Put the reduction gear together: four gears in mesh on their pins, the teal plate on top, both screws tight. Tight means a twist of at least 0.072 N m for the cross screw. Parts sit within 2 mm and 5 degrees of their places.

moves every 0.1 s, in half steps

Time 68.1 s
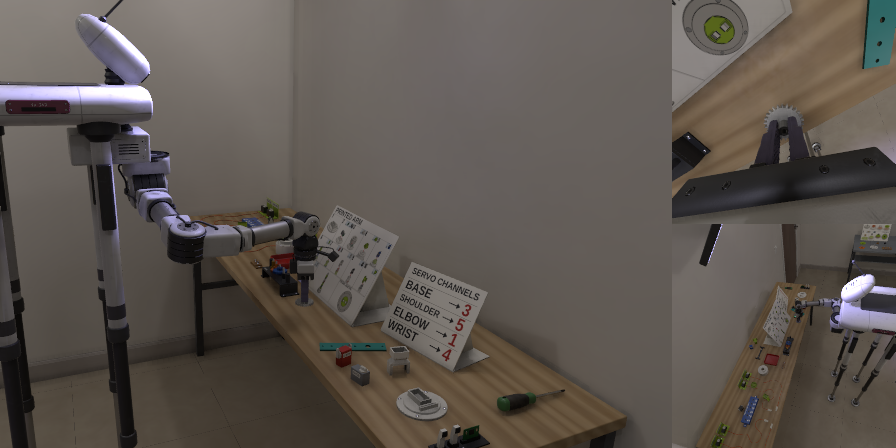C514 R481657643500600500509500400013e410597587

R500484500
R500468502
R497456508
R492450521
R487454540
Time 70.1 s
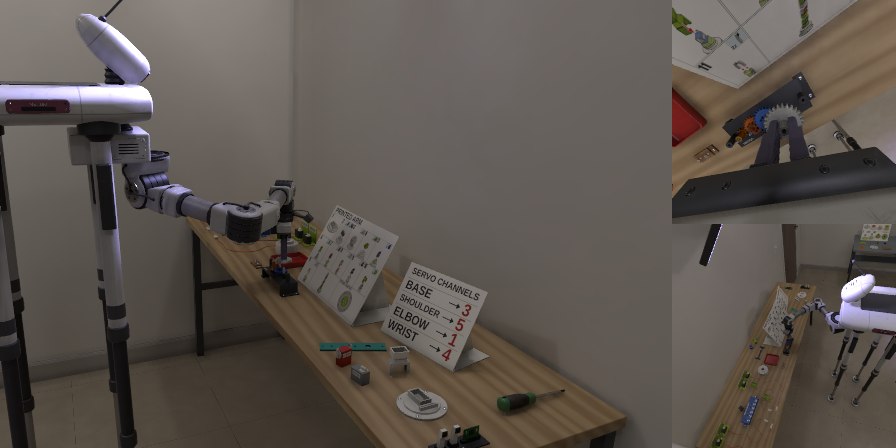C514 R460647707500600500509500400013e441594619

R500514502
R500504500
hold
hold
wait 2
R500508500500494500500
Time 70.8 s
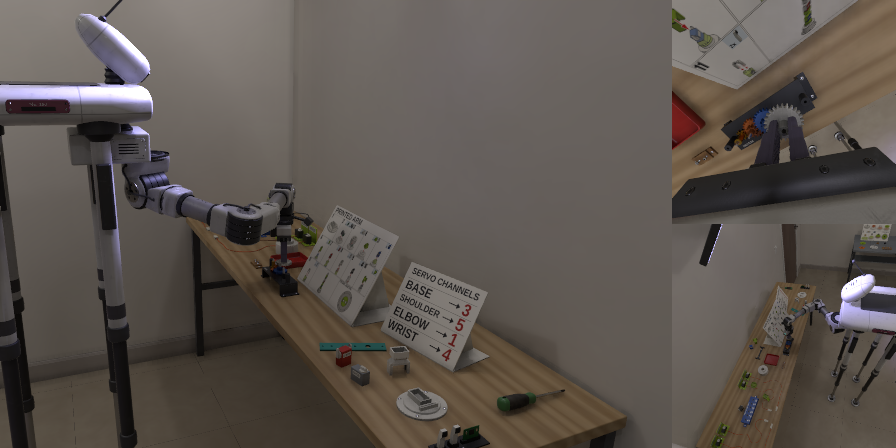C514 R460649707500600500509500400013e441595619

R500516500500488500500
R500518500500490502500
R500516500
R500514500
R500512500
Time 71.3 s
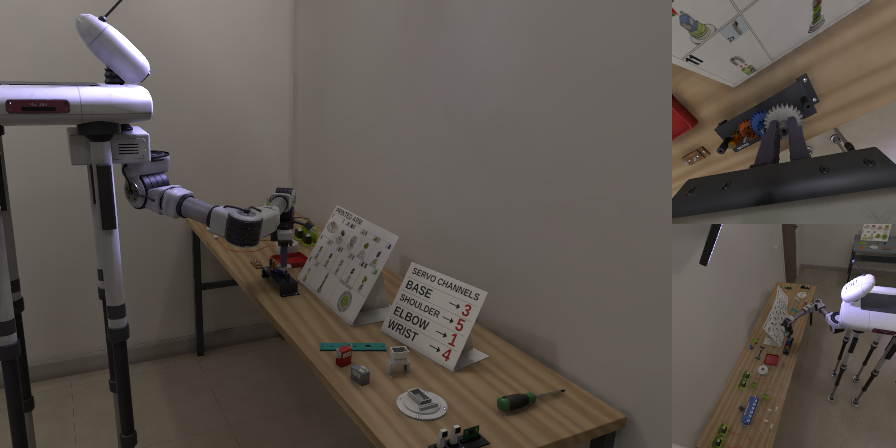C514 R460653707499600500516500401013e440596619

R500508500
hold
hold
hold
R500506500
R500514500
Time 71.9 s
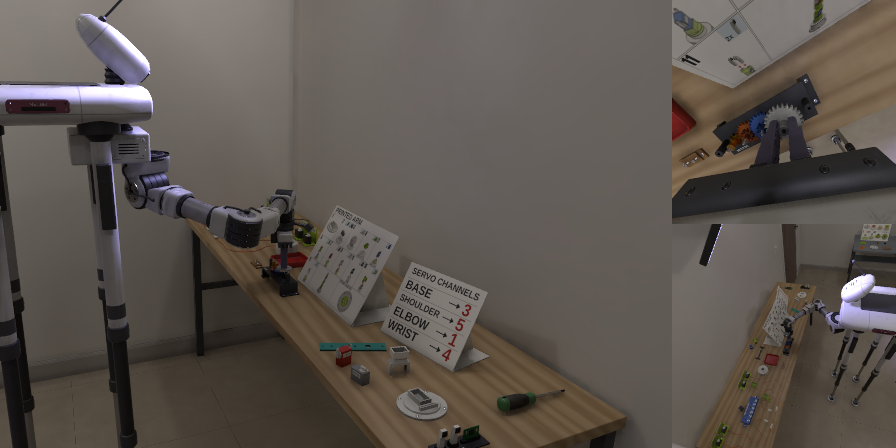C514 R460655707499600500516500401013e440597619

R500516500
R500514500
R500508500
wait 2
R500500500500500500515
R500500500500500500506
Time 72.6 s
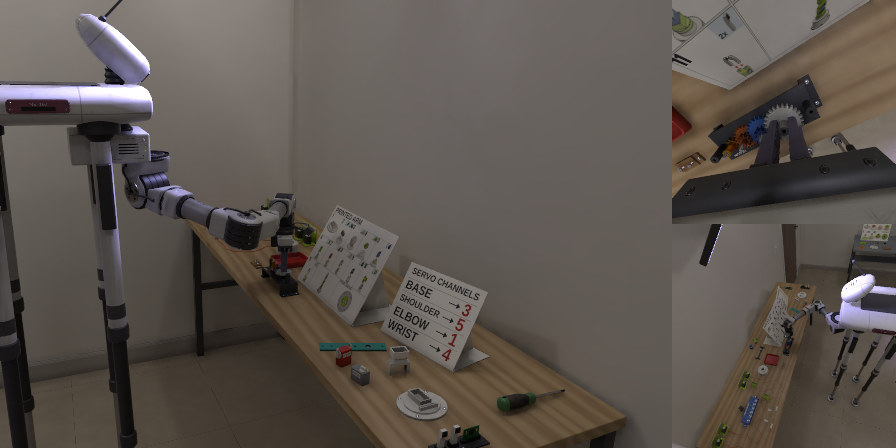C514 R460658707499600500516500401013e440598619

hold
hold
hold
hold
hold
hold
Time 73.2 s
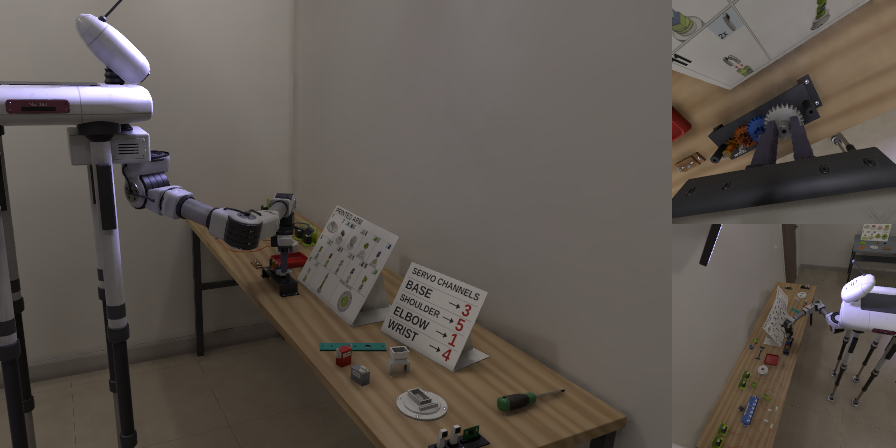C514 R460658707499600500516500401019e440598619

R500484500e500500500
R502466498500502500500
R505454489500510500500
R512448478500520500539
R524454461500536500500
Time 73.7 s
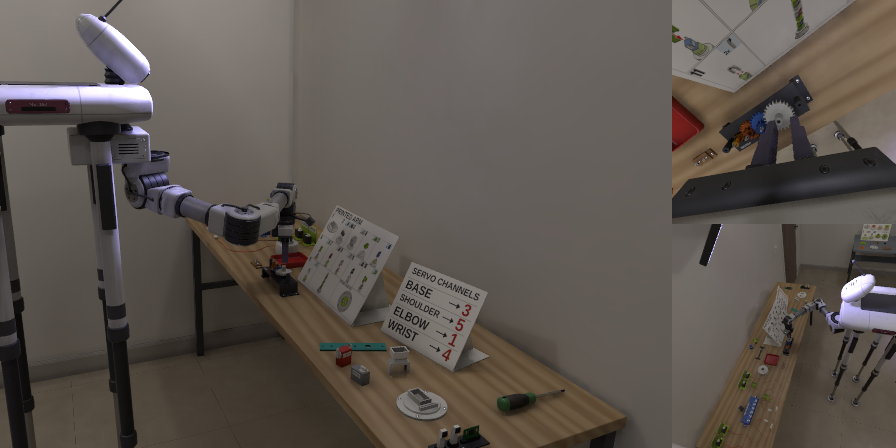C514 R462647704500600500505500400019e440595617

R533468442498552500500
R542482427498568500500
R546494416500578500500e462508448
R550500411500582500500e460514450
R552502409500582500500
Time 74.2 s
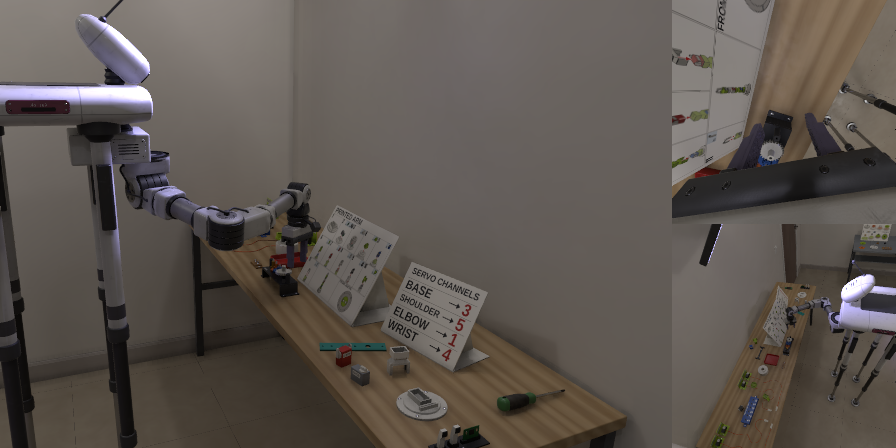C514 R474644682499600500440500420058e431594605

R550500411500582500500
R550500411500582500500
R550500411498582498500
R550500410498582498500e475508479
R550500411500582500500e478510482
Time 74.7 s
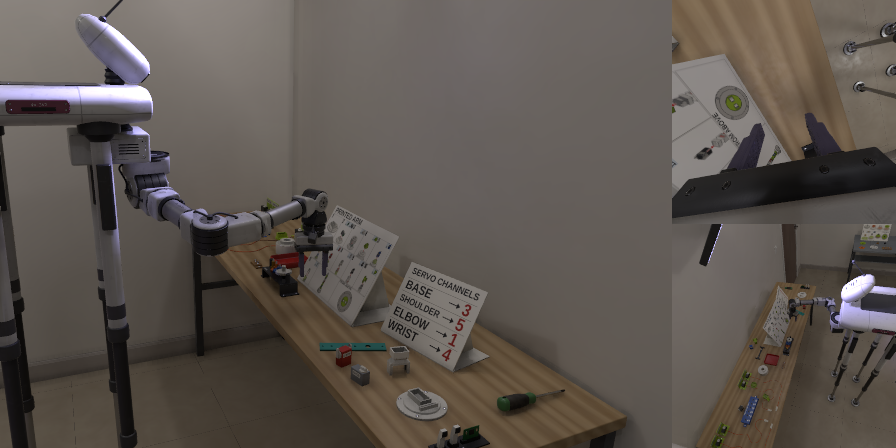C514 R487644657500600501401500486058e423595596

R550502411500582500500
R550502410498580500500
R550500410498580500500
R550498411500582498500
R550498411500582498500
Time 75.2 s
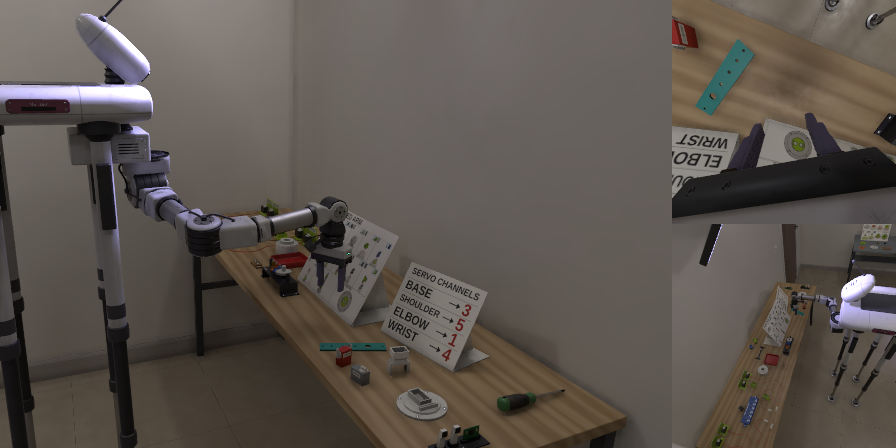C514 R501644633500600501420499560058e420595594

R550500411498582498500
R550502411498582500500
R548504416500578500500
R543508424500570498500
R533518442498552498500e516508516
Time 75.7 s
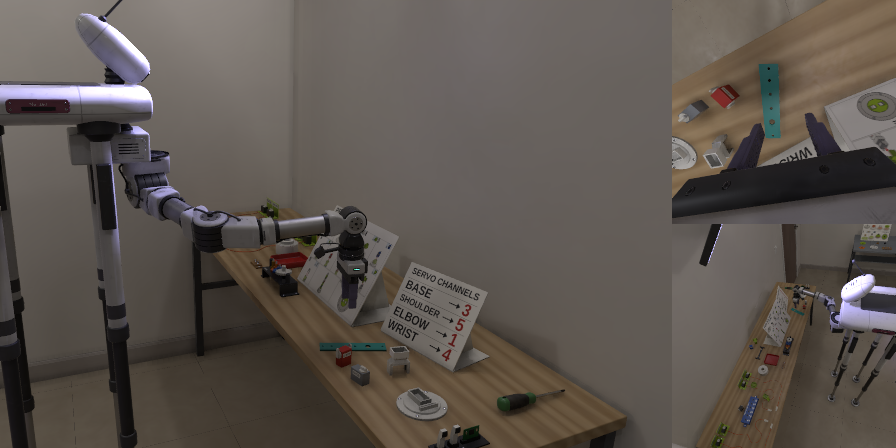C514 R513645610500600501480499598058e424593597

R522530463498536498500
R514540478498522498500
R509542487498512500500
R505538493500506500500
R502530498
